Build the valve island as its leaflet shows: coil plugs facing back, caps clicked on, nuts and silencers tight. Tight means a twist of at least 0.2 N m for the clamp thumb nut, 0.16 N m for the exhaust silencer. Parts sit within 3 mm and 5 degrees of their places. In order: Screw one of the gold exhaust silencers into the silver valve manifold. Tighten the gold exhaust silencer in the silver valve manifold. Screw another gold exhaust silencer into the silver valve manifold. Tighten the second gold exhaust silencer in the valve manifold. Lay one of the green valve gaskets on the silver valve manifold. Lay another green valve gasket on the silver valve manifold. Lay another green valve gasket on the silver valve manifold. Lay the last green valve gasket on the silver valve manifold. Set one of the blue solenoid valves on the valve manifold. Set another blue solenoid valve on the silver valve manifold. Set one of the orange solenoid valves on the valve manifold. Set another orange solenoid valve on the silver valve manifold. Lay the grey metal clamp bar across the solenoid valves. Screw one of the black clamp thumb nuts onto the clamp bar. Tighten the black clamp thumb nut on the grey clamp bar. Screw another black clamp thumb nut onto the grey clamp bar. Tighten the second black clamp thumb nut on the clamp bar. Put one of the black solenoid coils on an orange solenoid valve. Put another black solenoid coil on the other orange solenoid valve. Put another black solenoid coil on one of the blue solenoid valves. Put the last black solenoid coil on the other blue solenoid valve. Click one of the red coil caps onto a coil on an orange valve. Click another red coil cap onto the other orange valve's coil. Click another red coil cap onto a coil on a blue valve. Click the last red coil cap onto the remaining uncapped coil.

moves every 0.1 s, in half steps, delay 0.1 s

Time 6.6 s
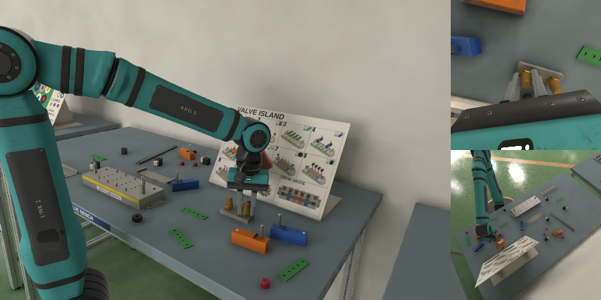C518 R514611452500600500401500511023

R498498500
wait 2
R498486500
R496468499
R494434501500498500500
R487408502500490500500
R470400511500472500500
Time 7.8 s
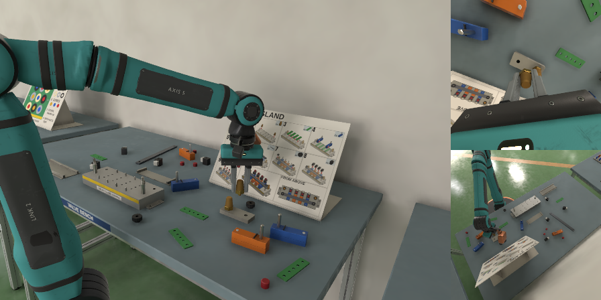C518 R505592455501600500402501483023

R380494543502386502500
R378498543502382502500
R378500545502378502500
R380498545502376502500
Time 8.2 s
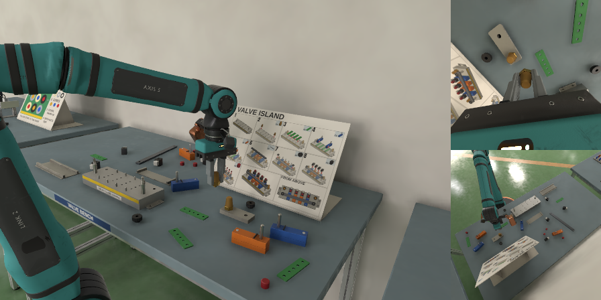C518 R486591462500600500431500428023

R380500545500374502500
R380498545500372502500
R378500543500370502500
R380500543502368502500
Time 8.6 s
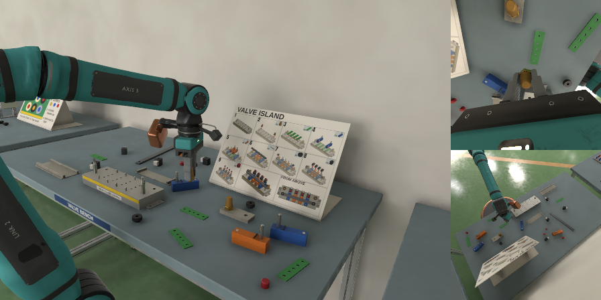C518 R467591470501600499493499400023

R383498542502372502500
R395498538502384502500
R411500532500400502500
R435500523500426502500
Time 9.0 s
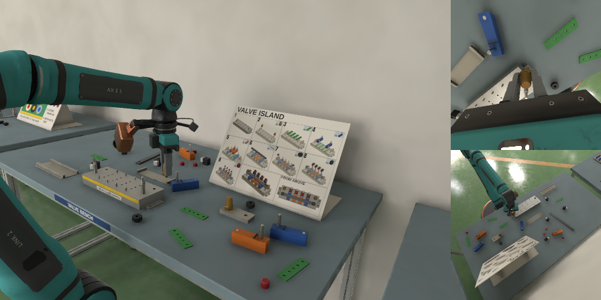C518 R450591477501600500558499419023

R457504514500452502500
R476514508502474502500
R489530504
R496544501
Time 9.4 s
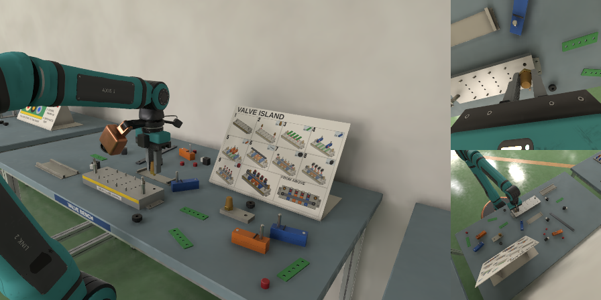C518 R443592479500600500578500438023

R498552500
R500544500
R500530498
hold
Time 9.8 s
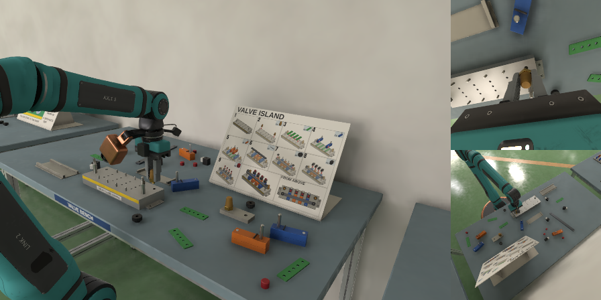C518 R442600480500600500579501438023

hold
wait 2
R500500500
R500502500
R500504500
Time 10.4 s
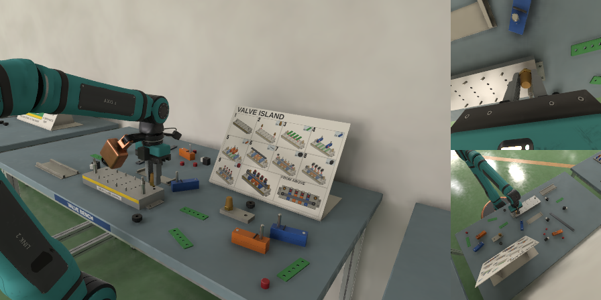C518 R443601479500600500579501438023

R500508500
R500510500
R500510500
R500510498
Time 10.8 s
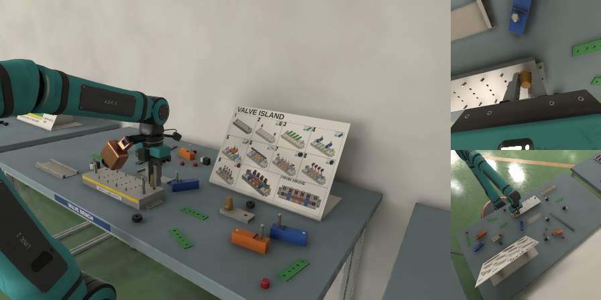C518 R443603480500600500579501438023

R498508498
R498506498
hold
hold
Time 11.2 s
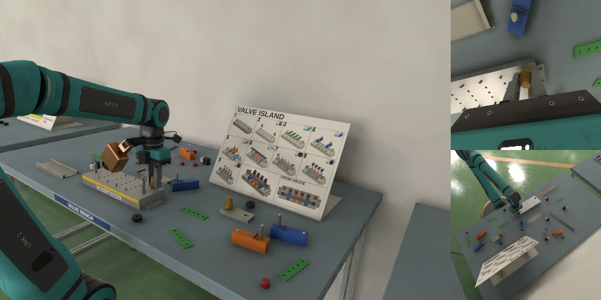C518 R443604480500600500579500438023

R498500498500520500500
R498500498500546500500
R498500498500584500500
R498500498500616500500
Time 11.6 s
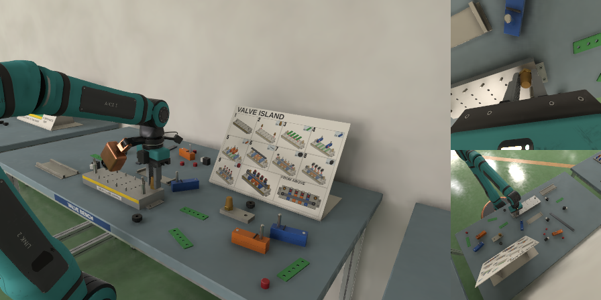C518 R443604480500600500565500424023

R498502498500638500500
R498502498500646500500
R498502498500650500500
R498502498500650500500
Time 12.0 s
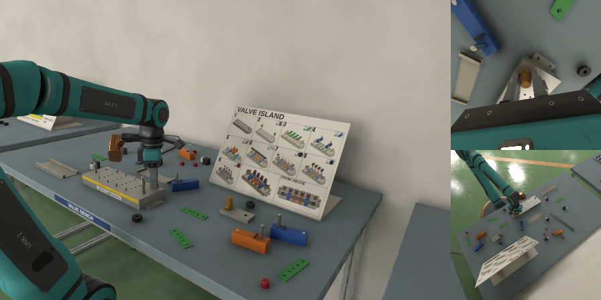C518 R443604480500600500493500400023

R498502498500652502500
R498502498500650502500
R498502500500650500500
R498502500500650500500
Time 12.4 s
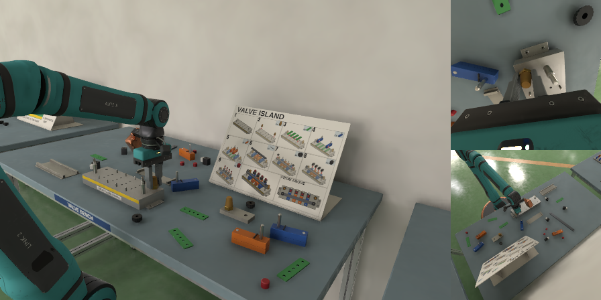C518 R443604480500600500422500438023

R498502500500652500500
R498502500500652500500
R498502500500652500500
R498502498500650500500
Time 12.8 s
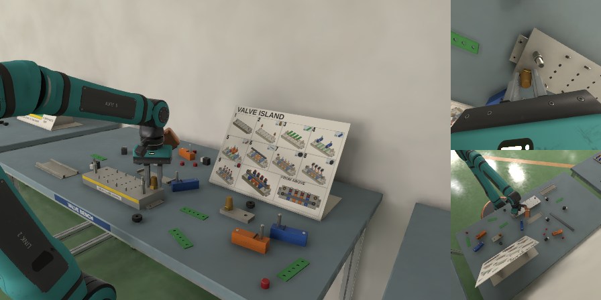C518 R443604480500600500401500517023

R498502498500650500500
R498502498500650500500
R498502498500652500500
R498502500500652500500
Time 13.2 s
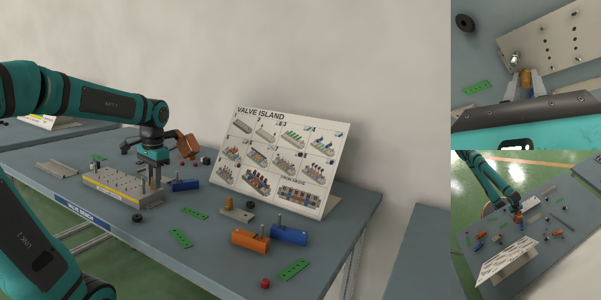C518 R443604480500600500446500584023

R498502500500650500500
R498502498500650500500
R498502498500650500500
R498502498500652500500
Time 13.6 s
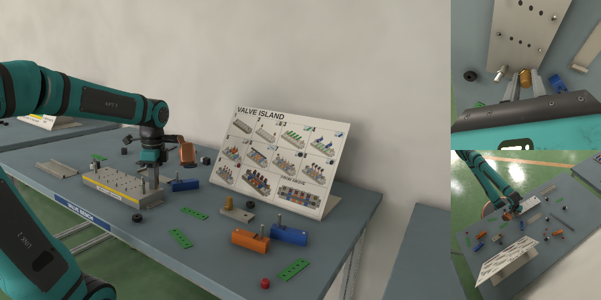C518 R443604480500600500526500597023

R498502498500652500500
R498502498500652500500
R498502498500650500500
R498502498500648500500
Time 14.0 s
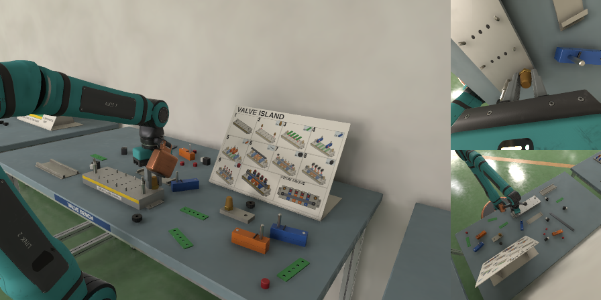C518 R443604480500600500589500545023

R498502498500632500500
R498502498500610500500
R498502498500572500500
hold
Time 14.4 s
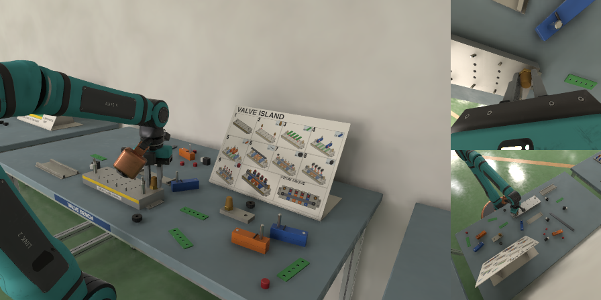C518 R443604480500600500598500482023

hold
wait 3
R500498500
hold
hold
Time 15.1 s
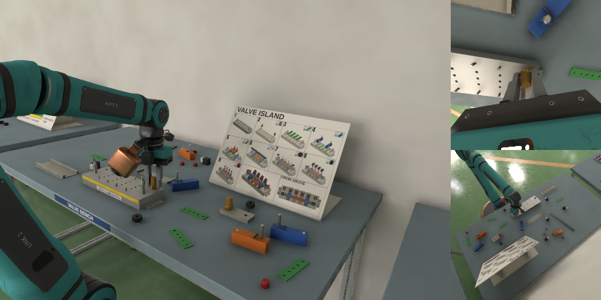C518 R443604480500600500597500476023

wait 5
R498500498500484500510
R498502498500464500500
R498502498500428500500
R498500498500394500500
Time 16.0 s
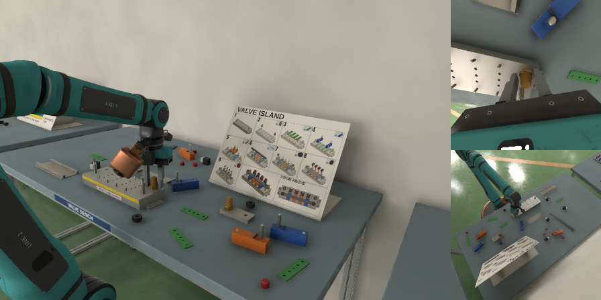C518 R443605480500600500600500492033

R500498500500370500500
R500498500500360500500
R500498500500358500500
R498498498500356500500
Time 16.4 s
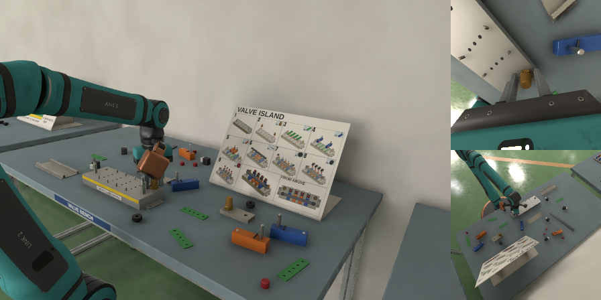C518 R443605480500600500579500562033

R498498498500356500500
R498498498502356500500
R500498500502356500500
R500498500502356500500
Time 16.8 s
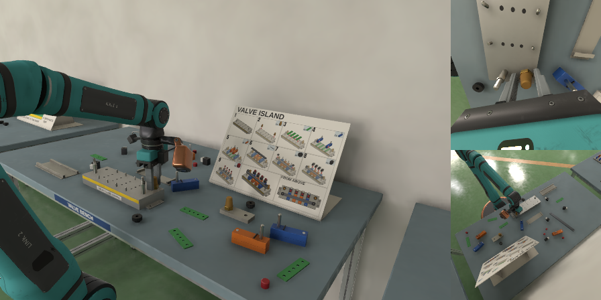C518 R443605480499600500510500599033

R500498498500356498500
R500500498500356498500
R498500498502356500500
R500500498502356500500
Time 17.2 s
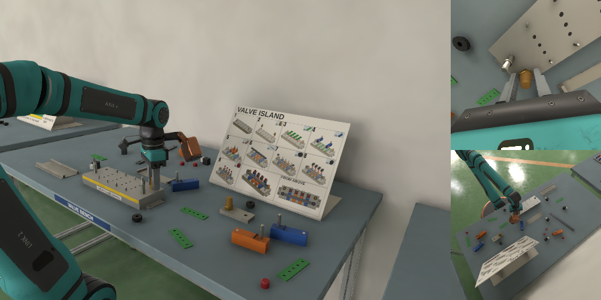C518 R443605480500600500436500577033

R500498498502356500500
R500498498500356500500
R498498500500356500500
R500498500500356500500
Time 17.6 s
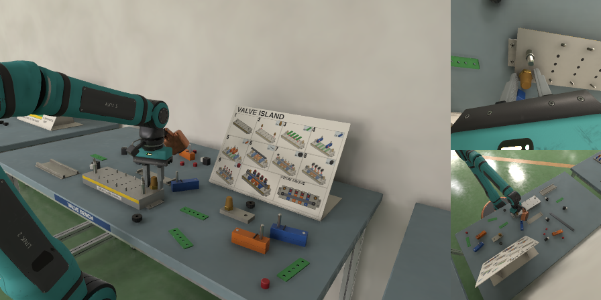C518 R443605479500600500400500507033

R500498500500356500500
R500498498500356500500
R500498498500356502500
R500498498500356502500
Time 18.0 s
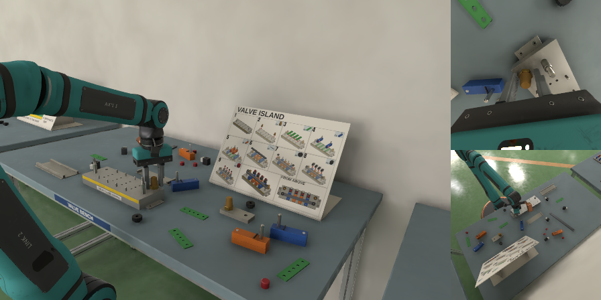C518 R443605479501600500426500433033

R500498500500356502500
R498498500500358500500
R498498500500370500500
R498498498500390500500
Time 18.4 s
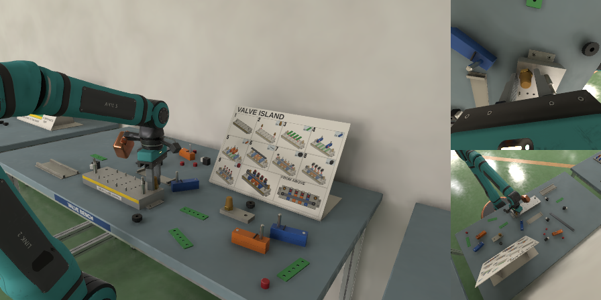C518 R443605480500600500495500400033

R500500498500426500500
R500500500500464500478
R500500500500506500500
R500498500500540500500
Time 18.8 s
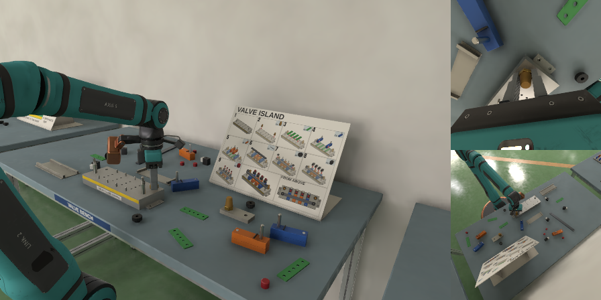C518 R443605480500600500525500403024

R500498498500580500500
R500498498500610500500
R500498498500632500500
R500498498500640500500
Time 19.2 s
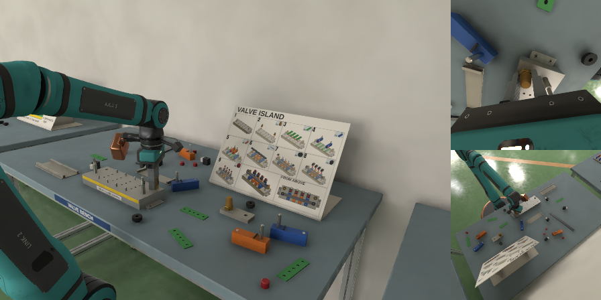C518 R443605480500600500474500403023

R500498498500644500500
R500498498500644500500
R500498498500644500500
R498498498500644500500
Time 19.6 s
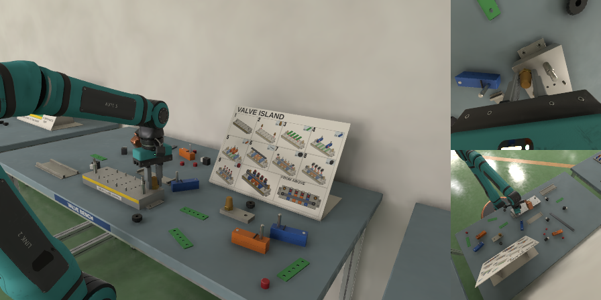C518 R443605480500600500413500451023

R498498498500644500500
R498498498500644500500
R498498498500644500500
R498498498500644500500
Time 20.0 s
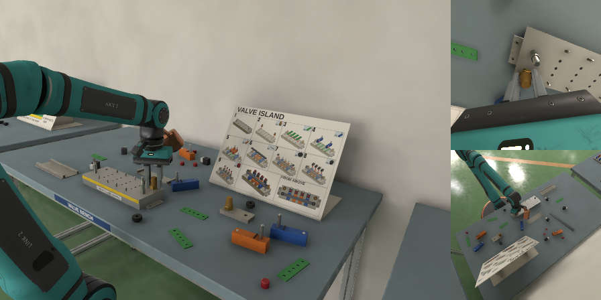C518 R443605480500600500404500529023

R498498498502644500500
R498498498500646500500
R498498498500646500500
R498498498500644500500
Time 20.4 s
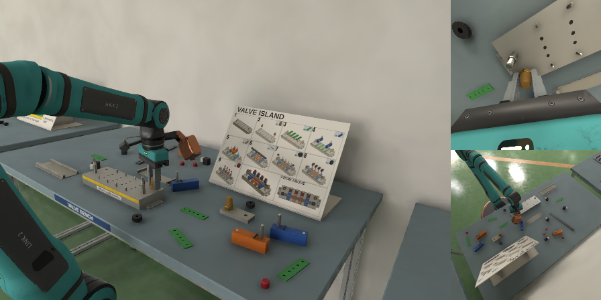C518 R443605480500600500455500589023

R498498498500644500500
R498498498500644500500
R498498498500644500500
R498498500500644500500
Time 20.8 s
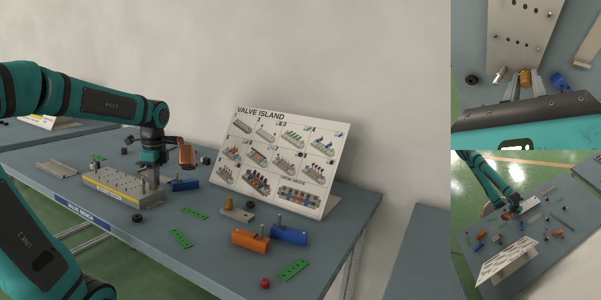C518 R443605480500600500533500595023

R498498500500644500500
R498498500500644500500
R498498500500644500500
R498498500500640500500
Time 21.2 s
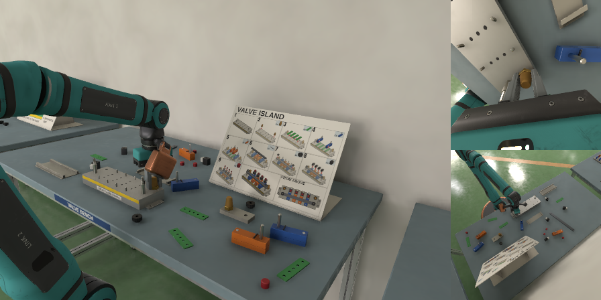C518 R443605479500600500591500542023

R498498500500626500500
R498498500500604500500
R498498500500568500500
R498498500500536500500
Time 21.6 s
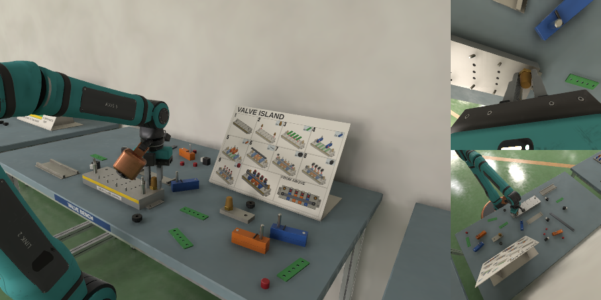C518 R443605479500600500598500482023

hold
hold
hold
hold
R498498500500484500510
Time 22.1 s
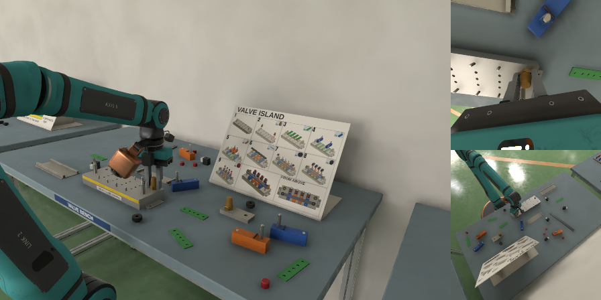C518 R443605479500600500597500476023

R498498500500464500500
R498498500500426500500
R500500500500392500500
R500500498500370500500
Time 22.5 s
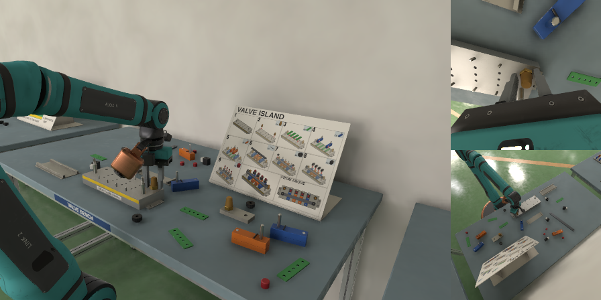C518 R442605480500600500600500499033

R500500498500360500500
R500498498500356500500
R500498500500356498500
R500498500502356498500
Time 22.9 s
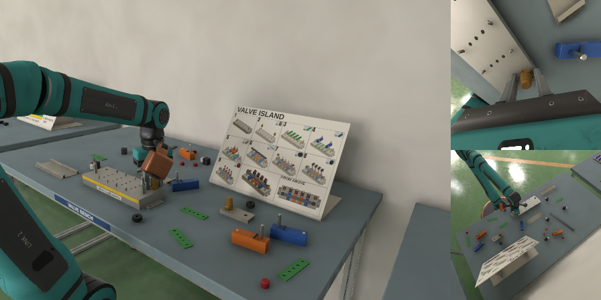C518 R443605480499600500572501569033

R498498500502356500500
R498498498500356500500
R500498498500356500500
R500498498500356498500
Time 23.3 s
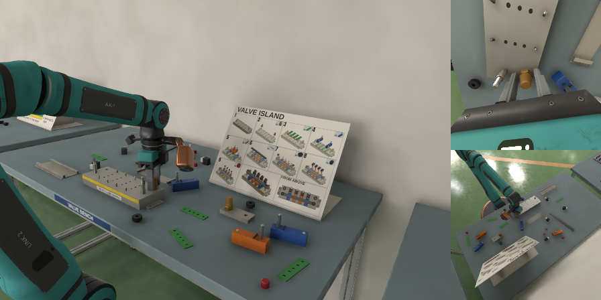C518 R443605480500600500501500600033

R500498498502356500500
R498498498502356500500
R498498498502356500500
R500498500502356500500
